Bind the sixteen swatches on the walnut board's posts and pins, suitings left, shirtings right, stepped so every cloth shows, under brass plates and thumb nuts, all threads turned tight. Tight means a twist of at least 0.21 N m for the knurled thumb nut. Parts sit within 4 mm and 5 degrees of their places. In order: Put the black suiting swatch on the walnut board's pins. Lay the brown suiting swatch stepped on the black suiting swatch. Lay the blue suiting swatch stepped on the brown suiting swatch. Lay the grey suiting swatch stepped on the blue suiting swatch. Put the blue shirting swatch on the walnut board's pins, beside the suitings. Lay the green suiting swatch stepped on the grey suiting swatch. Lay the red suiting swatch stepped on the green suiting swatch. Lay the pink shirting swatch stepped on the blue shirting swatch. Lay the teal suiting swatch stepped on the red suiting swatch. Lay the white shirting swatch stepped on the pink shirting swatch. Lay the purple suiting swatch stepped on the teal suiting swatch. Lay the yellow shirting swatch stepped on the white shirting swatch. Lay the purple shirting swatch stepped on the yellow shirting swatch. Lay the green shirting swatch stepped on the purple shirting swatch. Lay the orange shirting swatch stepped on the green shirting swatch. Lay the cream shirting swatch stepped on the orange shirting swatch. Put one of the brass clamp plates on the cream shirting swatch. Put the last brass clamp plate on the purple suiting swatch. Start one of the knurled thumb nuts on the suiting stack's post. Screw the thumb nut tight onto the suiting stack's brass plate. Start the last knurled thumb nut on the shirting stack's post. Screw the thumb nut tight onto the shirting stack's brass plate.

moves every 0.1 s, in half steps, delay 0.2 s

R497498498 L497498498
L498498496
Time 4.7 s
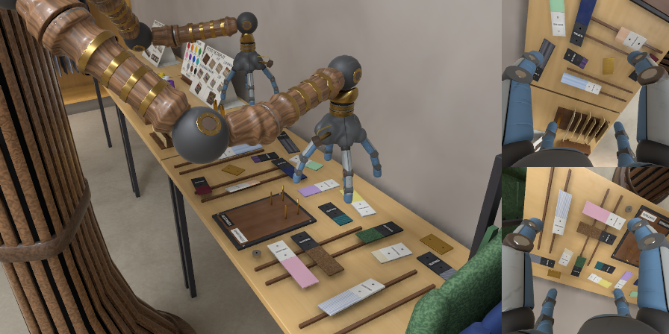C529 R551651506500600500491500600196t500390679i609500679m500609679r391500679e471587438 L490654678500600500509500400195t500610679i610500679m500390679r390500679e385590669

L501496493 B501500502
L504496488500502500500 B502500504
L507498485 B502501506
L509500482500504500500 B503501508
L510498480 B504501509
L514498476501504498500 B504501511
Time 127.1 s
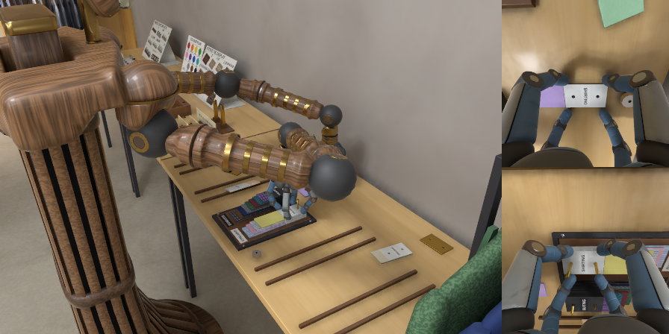C529 R524718565501600501404500529068t500456678i545497678m498544678r456502678e538627464 L564727619500600500532500595092t500556679i555500679m500444679r445500679e467633653

hold
Lt500497500i497500500m500503500r503500500
Rt500499500i499503499m502499499r501498499 Lt500492500i491500500m500509500r509500500
R497494500t500491501i508503501m502509501r491498501 Lt500488500i488500500m500512500r512500500
R503484500500502500500t500485501i514503501m502515501r485498501 Lt500498499i497500499m500503499r503500499
R511472496500504500500i514502501m502516501r485499501e501480498 Lt500497499i494500498m500506498r506500498
R521458493500506500500t500492500m501510500e501472493 Li494499497
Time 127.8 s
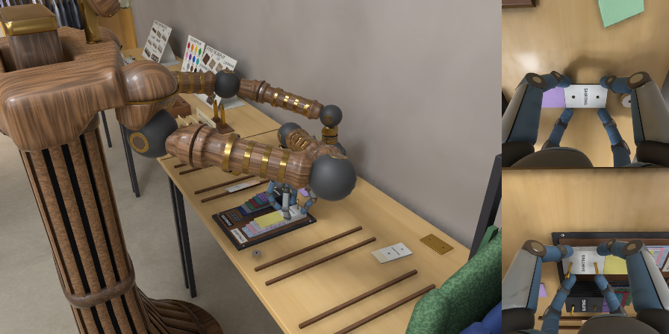C529 R524718565501600501404501529072t500454678i546498678m499545678r455501678e538627464 L564727619500600500532500595078t500549679i549500679m500451679r451500679e467633653

R532446492500510500500m500504500e500466487 Lt500495499i493499498m500507498r507500498
R553444488500516500500t500499500i501500500e497470485 Lt500495499i493499499m500507499r507500499
R575448483500522500500e495472481 Lt500495499i492499498m501508498r508501498
R591464478499526502500 Lt500496499i491499498r508501498
R601480475499530502500
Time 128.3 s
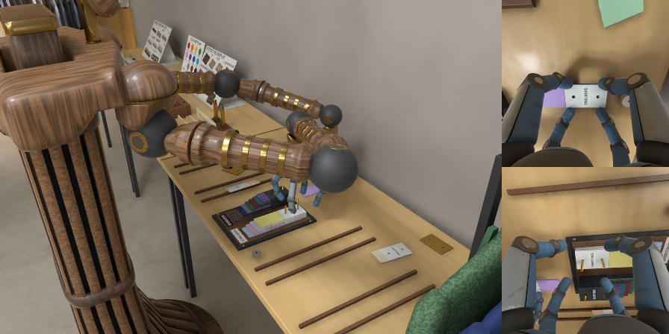C529 R533706563501600501407501538100t500440679i560500679m500560678r441500679e538619460 L563726619500600500532500595071t500545678i546501678m499454678r455499678e467633653

R604490475500530500500
R602498474500530497500
R601500475500530497500e502500507
R597500477498528499500e504500511
R585500480500526497500e506504518
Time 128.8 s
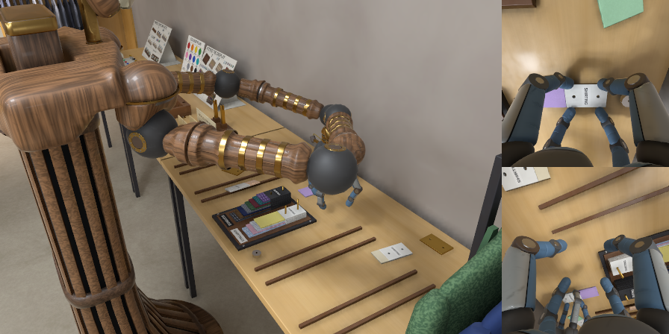C529 R558701557499600500420499559100t500440679i560500679m500560678r441500679e536617455 L563726619500600501532500595070t500545678i545502678m498455678r456498678e467633653

R568502485500522497500e504510514
R551502487500516497500e504508514
R535502492500510497500e504506514
R518498496500506497500e504502511
Re502504507
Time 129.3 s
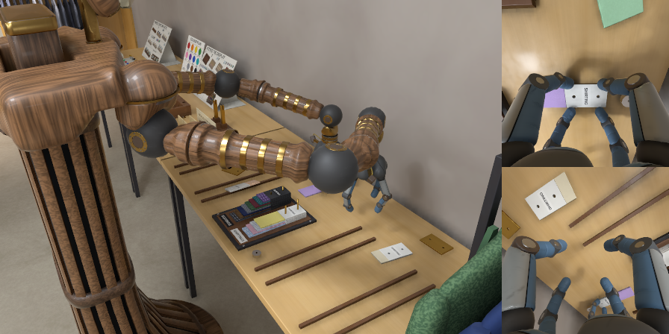C529 R583702550499600500437499578100t500440679i560500679m500560678r441500679e537617457 L564726619500600501532499595070t500545678i545502678m498455678r456498678e467633653

hold
hold
L497488500
L494474498
L486458486
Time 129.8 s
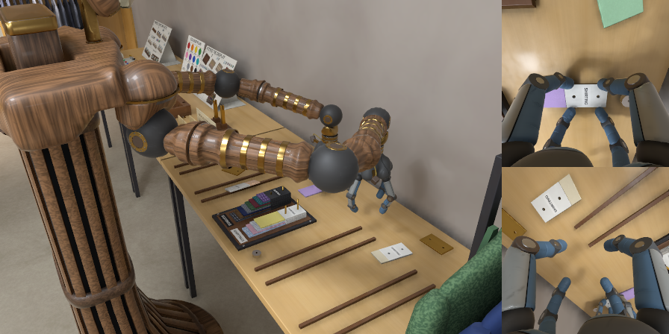C529 R586702550500600500440500580100t500440679i560500679m500560678r441500679e537617458 L564726619500600501532500595070t500545678i545502678m498455678r456498678e467633653

L474446469
L461436449e496470515
L451430436e497468513
L443430424499498502500e502466507
L438434418
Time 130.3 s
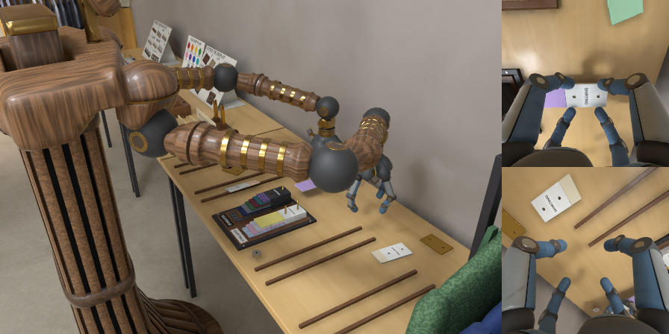C529 R586702550500600500439500580100t500440679i560500679m500560678r441500679e537617458 L559715612501600501531499595070t500545678i544503678m498455678r457498678e465627658

L434450410
L430468404e507492488
L429486403499498502500e515494478
L427500405e515506474
L434512415e516518470
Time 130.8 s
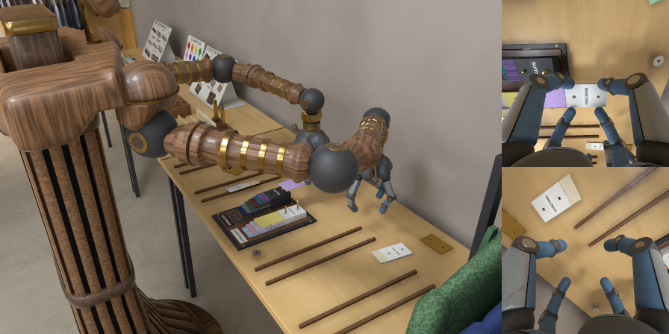C529 R586702550500600500439500580100t500440679i560500679m500560678r441500679e537617458 L542700589501600500530499595070t500545678i544503678m498455678r457498678e465620660

L446516429e515516471
L460518448e513518474
L470514464e508514483
L482506481
hold
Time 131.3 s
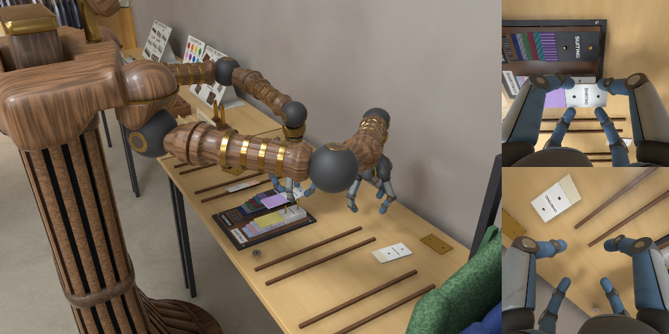C529 R586702550500600500439500580100t500440679i560500679m500560678r441500679e537617458 L526703568501600501529499596070t500545678i544503678m498455678r457498678e468622654

hold
hold
hold
L497502500
L496506499502502501500
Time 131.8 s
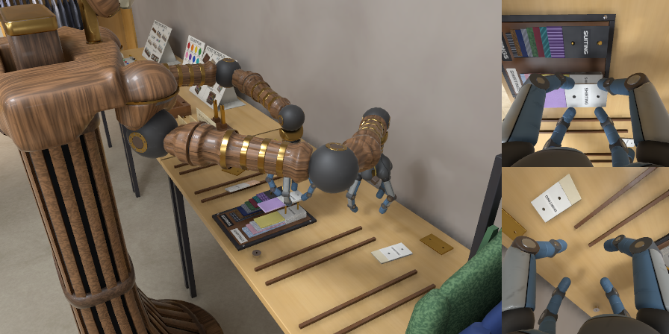C529 R586702550500600500439500580100t500440679i560500679m500560678r441500679e537617458 L524704565500600500530500596070t500545678i544503678m498455678r457498678e469623653

L496508499
L498508499
L497508500
L497506500
L497504500
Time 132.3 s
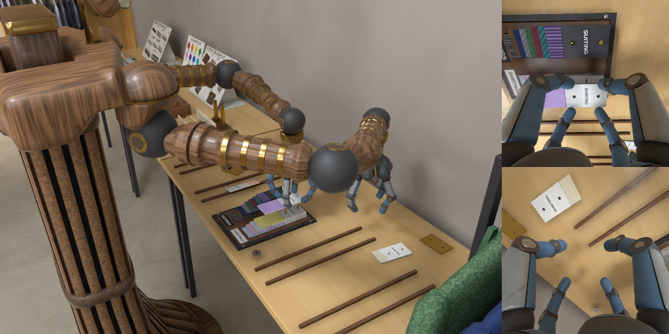C529 R586702550500600500439500580100t500440679i560500679m500560678r441500679e537617458 L524706565500600501530499595070t500545678i544503678m498455678r457498678e469624652

L497506500
hold
hold
hold
hold
